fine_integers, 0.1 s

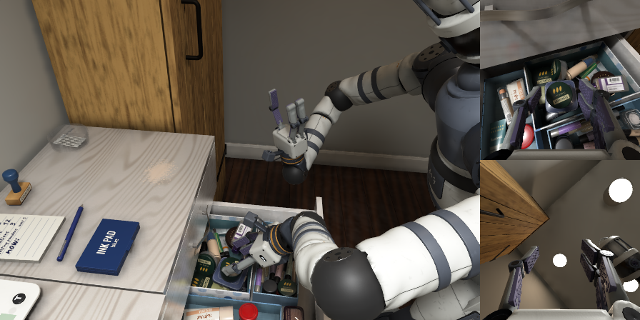R 400 -163 399, 20 8 98, -64 77 7, 74. L 483 74 105, 64 -20 -74, -31 -95 -1, 66. Camera 409 630 812, 9 -80 -60, -99 -12 1
39984,-16268,39918,-77,2272,6962,7372,48289,7382,10487,27970,-4543,10915,6556

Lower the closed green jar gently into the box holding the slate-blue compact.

39974,-16264,39936,-73,2273,6960,7373,46975,7419,14787,27989,-4545,10902,6556
